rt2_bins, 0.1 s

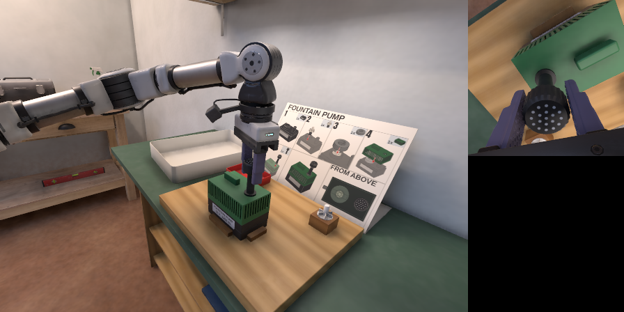R 762 -269 1032, 0 1 -100, 25 97 1, 42. Base. Camera 464 -595 1259, 56 73 -39, 81 -59 4

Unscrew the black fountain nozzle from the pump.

0 128 128 128 128 128 128 251 128 128 128
